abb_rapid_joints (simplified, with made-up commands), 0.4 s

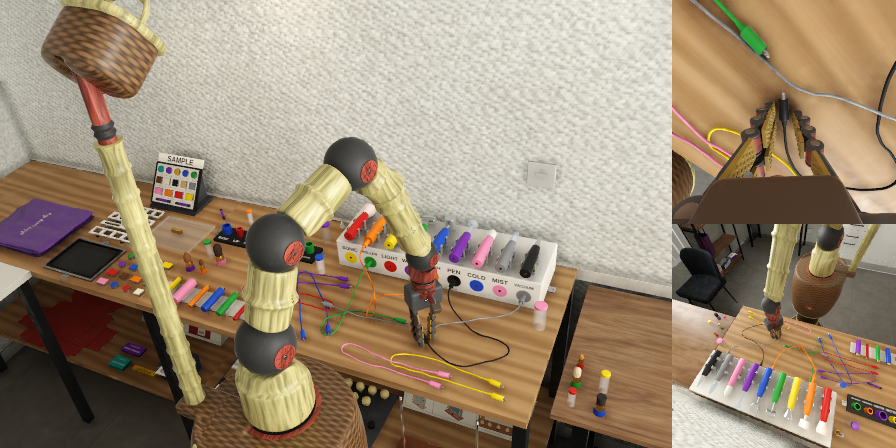R joints 18 18 43 95 1 25 -66, 503 -148 21, -1 1 -100, 74 -67 -1, 23. Torso joints 246. Base. Camera -702 -671 1319, 70 44 -57, 46 -88 -11
MoveAbsJ [17.6,18.4,42.8,94.5,0.6,24.7,-65.7], v10, fine, tool0;
g_MoveTo 22.5;
Set_torso [246.2];
Set_base [0.0,0.0,0.0];

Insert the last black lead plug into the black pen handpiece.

MoveAbsJ [17.6,18.4,42.8,94.5,0.6,24.8,-65.7], v10, fine, tool0;
g_MoveTo 0.0;
